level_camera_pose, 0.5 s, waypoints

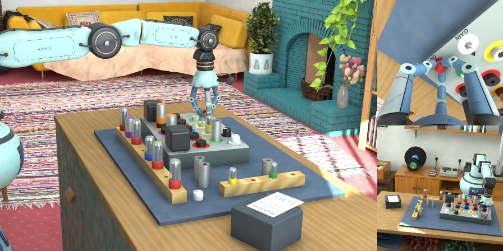R 68 567 1918, 4 100 1, -81 4 -59, 19, tips 0 -17 146, 17 2 146, -13 13 146. Base. Camera 646, 0 31 95, 100 -1 0
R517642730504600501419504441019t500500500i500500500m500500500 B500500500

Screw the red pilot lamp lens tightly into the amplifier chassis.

R517642730504600501419504442049t500486500i512513500m487504500
